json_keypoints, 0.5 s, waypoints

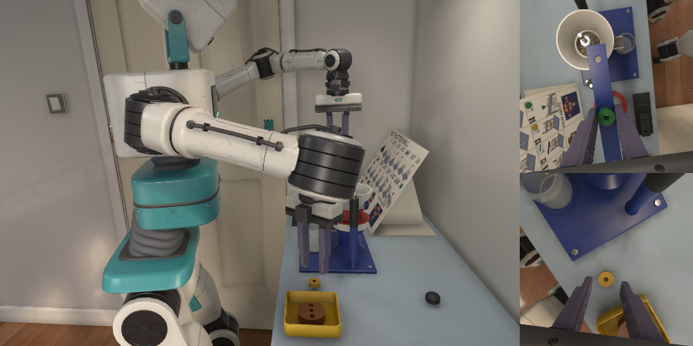R 350 -128 60, 0 0 -100, 63 -77 0, 44. L 489 145 269, 0 0 -100, -98 21 0, 28. Base. Camera 186 -839 495, 6 96 -27, 99 -8 -6
{"right": {"points": [349.3, -127.7, 180.3, 329.2, -103.3, 60.1, 370.0, -153.2, 60.4]}, "left": {"points": [489.2, 145.0, 388.7, 466.0, 150.5, 268.7, 512.6, 140.3, 268.7]}, "base": [0.0, 0.0, 0.000]}

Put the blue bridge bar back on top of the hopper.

{"right": {"points": [349.2, -128.7, 167.1, 329.1, -104.2, 46.9, 370.1, -153.8, 47.2]}, "left": {"points": [485.7, 36.7, 410.7, 476.0, 38.9, 290.6, 496.1, 34.5, 290.7]}}
